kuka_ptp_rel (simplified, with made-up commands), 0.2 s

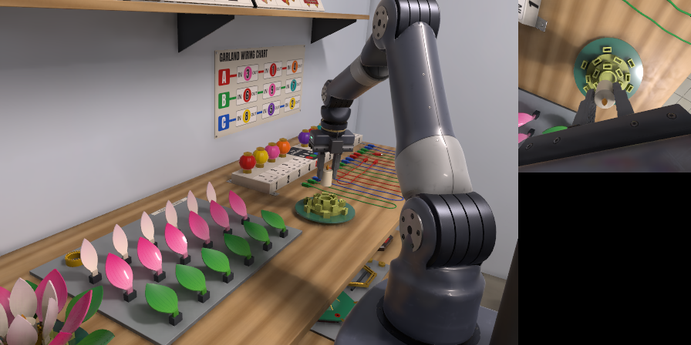R joints 46 41 75 1 59 0, 430 -374 122, 7 -6 -100, -71 -70 -1, 29. Torso joints 470. Base. Camera -26 664 525, 51 -79 -34, -83 -56 4

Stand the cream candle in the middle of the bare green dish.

PTP_REL {A1 0.38, A2 0.69, A3 0.39, A4 0.05, A5 -1.08, A6 -0.41}
GRIP(24.8)
